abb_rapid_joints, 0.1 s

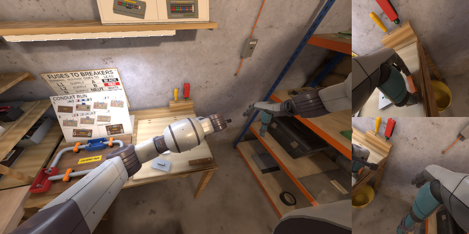R joints -2 130 -25 128 22 -15 104, 500 -481 1062, 0 0 -100, 100 0 0, 119, tips 21 -14 152, 30 130 154, 6 130 155. L joints 60 -1 -74 90 9 -104 89, 607 -237 890, 0 0 -100, -95 -31 0, 35, tips 21 -20 153, 22 -95 154, 9 -55 93. Torso joints 545. Base. Head -8 45. Camera 140 -11 1527, 70 -10 -71, -14 -99 0
T_ROB_R: MoveAbsJ [-2.2,129.9,-25.1,128.0,22.2,-15.4,104.3], vmax, fine, tool0;
T_ROB_R: g_MoveTo 119.0;
T_ROB_R: Set_thumb [21.3,-13.5,151.9];
T_ROB_R: Set_index [30.0,129.6,153.6];
T_ROB_R: Set_middle [5.7,130.3,154.5];
T_ROB_L: MoveAbsJ [60.3,-0.5,-74.3,89.8,9.2,-104.2,88.9], vmax, fine, tool0;
T_ROB_L: g_MoveTo 34.5;
T_ROB_L: Set_thumb [21.3,-20.1,153.2];
T_ROB_L: Set_index [21.7,-95.3,154.5];
T_ROB_L: Set_middle [8.7,-54.7,92.6];
Set_torso [545.1];
Set_base [0.0,0.0,0.0];
Set_head [-7.8,44.9];

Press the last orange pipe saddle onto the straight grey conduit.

T_ROB_L: g_MoveTo 17.1;
T_ROB_L: Set_thumb [21.8,-28.8,152.7];
T_ROB_L: Set_index [22.6,-87.1,154.0];
T_ROB_L: Set_middle [8.8,-54.9,92.0];
Set_base [-0.1,0.2,0.0];
